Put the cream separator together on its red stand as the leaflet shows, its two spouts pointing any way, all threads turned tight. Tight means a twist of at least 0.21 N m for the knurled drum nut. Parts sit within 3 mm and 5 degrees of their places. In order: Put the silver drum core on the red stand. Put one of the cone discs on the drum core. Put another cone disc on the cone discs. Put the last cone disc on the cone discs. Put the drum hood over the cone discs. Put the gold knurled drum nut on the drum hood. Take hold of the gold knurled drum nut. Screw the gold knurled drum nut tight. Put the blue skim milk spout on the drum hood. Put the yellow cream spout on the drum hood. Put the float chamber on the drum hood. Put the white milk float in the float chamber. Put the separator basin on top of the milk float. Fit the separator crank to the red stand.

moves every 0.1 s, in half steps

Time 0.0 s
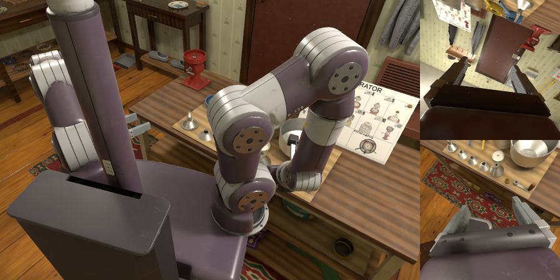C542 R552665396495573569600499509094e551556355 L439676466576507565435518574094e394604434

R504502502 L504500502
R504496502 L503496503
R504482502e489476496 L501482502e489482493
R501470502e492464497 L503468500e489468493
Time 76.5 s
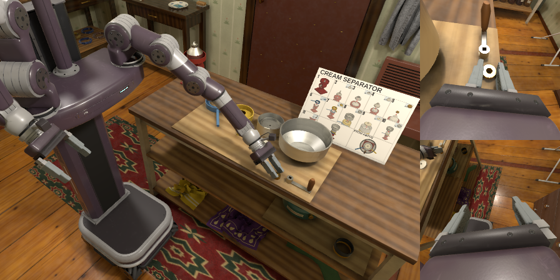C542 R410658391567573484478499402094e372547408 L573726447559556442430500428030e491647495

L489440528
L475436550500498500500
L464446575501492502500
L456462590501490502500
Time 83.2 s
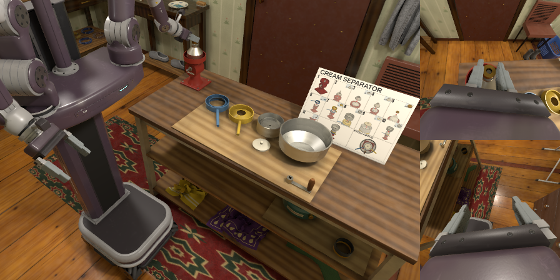C542 R410658391567572484478499402094e372547409 L481667629563556554565500424030e438578564

L503514503
L501504502500500500500
hold
hold
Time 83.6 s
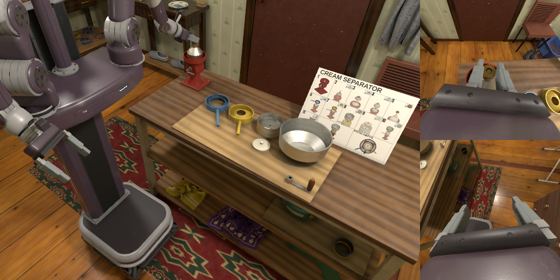C542 R410658391567572484478499402094e372547409 L481667628563555554565500424030e438578564

hold
hold
hold
L504504502498500501500
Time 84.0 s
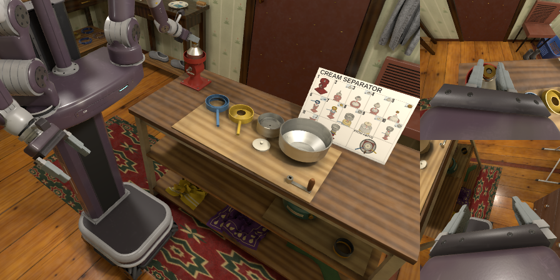C542 R410658391567572484478499402094e372547409 L481667629563556554565500424030e438578564

hold
L504506502
L503508503
hold
hold
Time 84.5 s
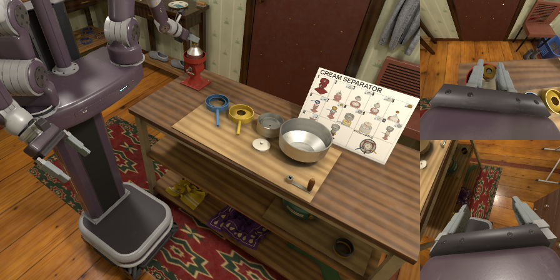C542 R410658391567572484478499402094e372547409 L481667629563556554565500424030e438578564

hold
L505506503
hold
L504508502
L503508500
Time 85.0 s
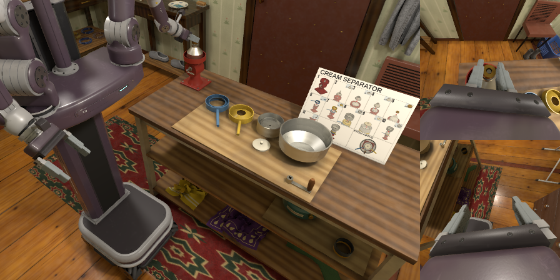C542 R410658391567572484478499402094e372547409 L481667629563556554565500424030e438578564

L502506499
L500506500
L501508504
L504506507
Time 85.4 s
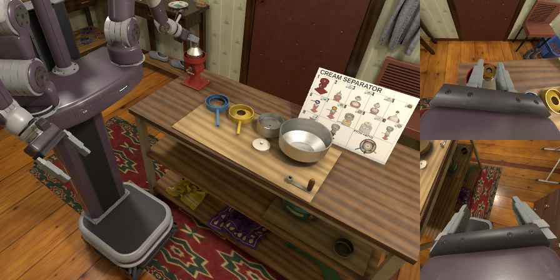C542 R410658391567572484478499402094e372547409 L481667628563556554565500424029e438578564

hold
L505506506500500500500
L505508506
L505506506
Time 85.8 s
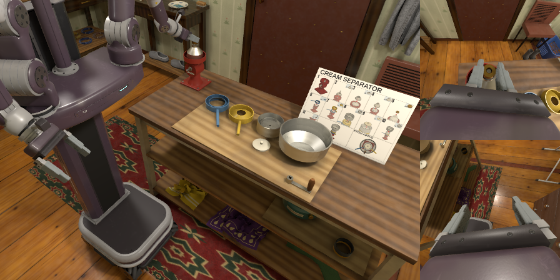C542 R410658391567572484478499402094e372547409 L481667629563556554565500424029e438578564

L507506505
R505502503 L507506502
L508506501
L507506499
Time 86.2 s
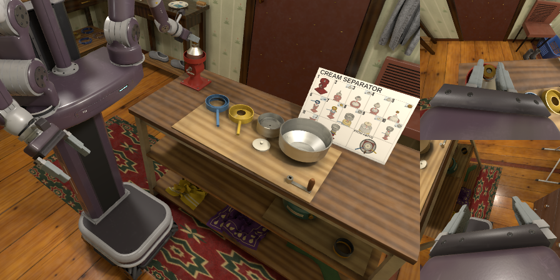C542 R409658391567572484478499402094e372547409 L481667629563556554565500424029e438578564

L506506498
L505506496
L506508495
L505508496
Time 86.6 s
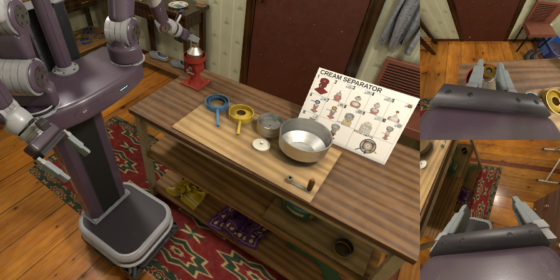C542 R409658391567572484478499402094e372547409 L481667628563556554565501424029e438578564

L502506496
hold
L501508502
L503508503
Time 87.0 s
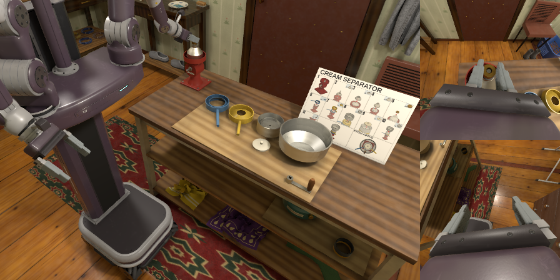C542 R409658391567572484478499402094e372547409 L481667628563556554565500424029e438578564

L502506506
L501506507
L501508507
L502506509
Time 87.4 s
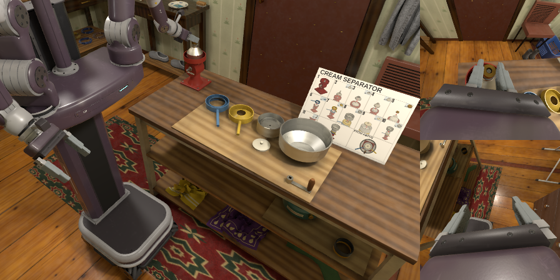C542 R410658391567572484478499402094e372547409 L481668628564556553565499424029e437578564

L502506509
L501506510
L502506509
L504506507
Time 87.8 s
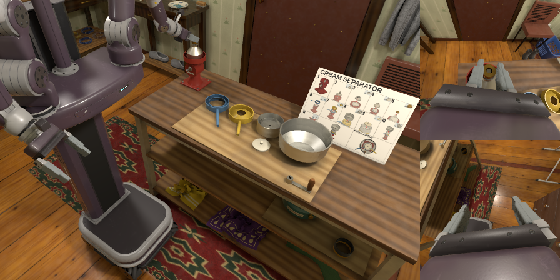C542 R410658391567572484478499402094e372547409 L481668629564556553564499424029e437578565

L505506509
L506506508
L506506508
L508506506
L507506505500502500500
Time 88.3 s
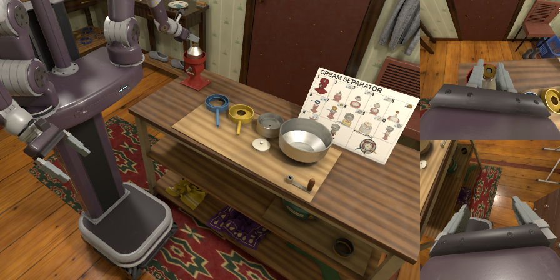C542 R409658391567572484478499402094e372547409 L481668629564556553564500423029e438578565

hold
L504504502500504500500
L504506502
L503506500500502500500
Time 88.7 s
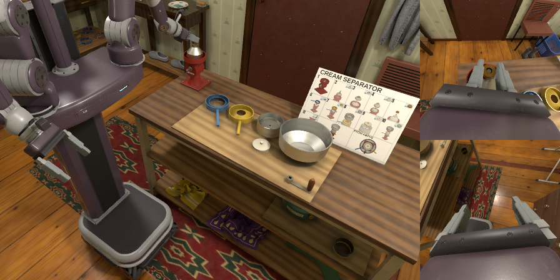C542 R410658391567572484478499402094e372547409 L481668629565556552563500422029e437578565

hold
L501506502
hold
L503506500
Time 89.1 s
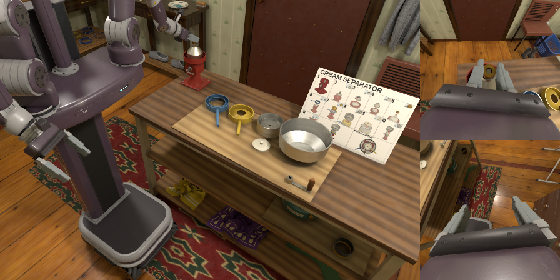C542 R410658391567572484478499402094e372547409 L481668629565556552562500422029e437578565

L506506500
L508506501
hold
L507506499
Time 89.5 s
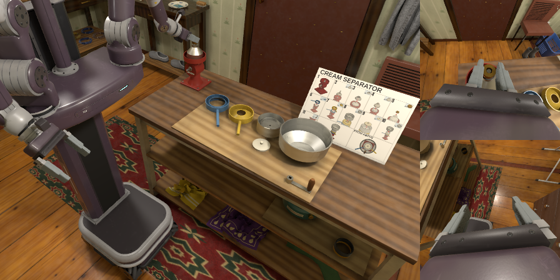C542 R409658391567572484478499402094e372547409 L481668629565556552562500422029e437578565

L507506496
hold
L507508496
L506506495
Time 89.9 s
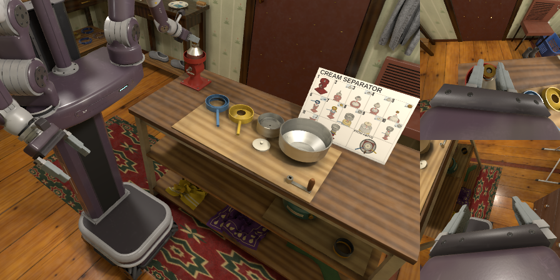C542 R409658391567572484478499402094e372547409 L481668628565556552562501422029e437578564

L505506493
L506508495
L505508496
L502508499497500500500
